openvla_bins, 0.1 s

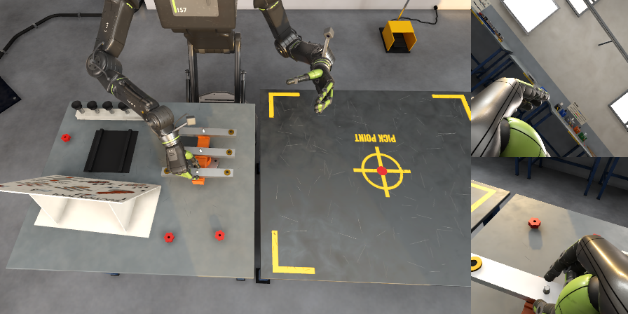R -134 52 952, 47 42 78, -5 89 -45, 14, tips 15 26 124, 15 65 125, 7 45 62, -10 43 56, -22 42 51. L 197 -189 790, -81 46 -35, -58 -62 52, 96, tips 15 12 123, 21 -106 124, 4 -106 125, -13 -107 122, -28 -104 102. Base. Camera 965, -3 -45 -89

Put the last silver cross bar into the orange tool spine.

128 128 129 128 128 128 1 128 128 128 128 128 128 128 128 128 128 128 128 128 128 128 128 128 128 128 128 128 255 128 128 128 128 128 128 128 128 128 128 128 128 128 128 128 128 128 128
